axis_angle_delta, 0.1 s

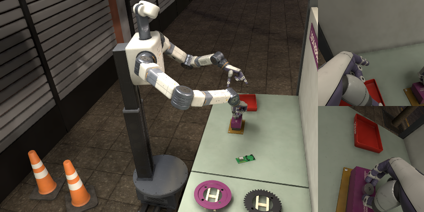R 586 -186 83, -1 0 -100, 54 84 0, 25, tips 15 27 124, 24 67 125, 7 67 125, -10 40 66, -22 39 60. L 603 23 189, 12 -56 -82, -98 6 -18, 72, tips 15 12 123, 15 -106 124, 6 -43 74, -10 -40 66, -21 -39 60. Base. Camera 462 -1702 1101, -19 84 -51, 98 15 -13

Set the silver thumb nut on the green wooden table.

right position: 0.1 0.0 0.1; gripper: 0.5; thumb: 0.0 0.4 0.0; index: 0.0 -0.5 0.0; middle: 0.0 -0.4 0.0; little: 0.0 0.0 0.0
left position: 0.1 0.0 0.0; gripper: 7.2; thumb: 0.0 0.0 0.0; index: 0.0 0.0 0.0; middle: 0.0 0.0 0.1; ring: 0.0 0.0 0.0; little: 0.0 0.0 0.1
base: 0.0 0.0 0.0
